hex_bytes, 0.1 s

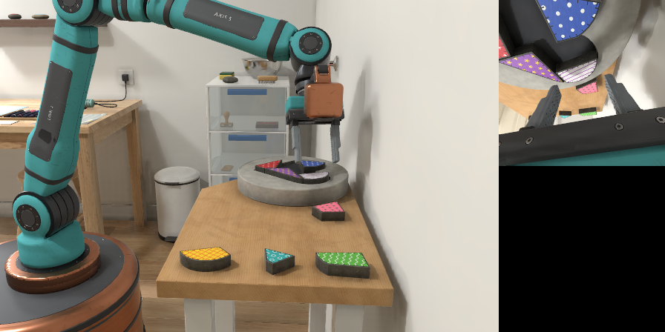R 134 246 853, 3 88 -47, 100 1 8, 65. Camera 329, 0 30 96, 100 0 0

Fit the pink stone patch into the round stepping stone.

7297EA86A7FE92E80569A
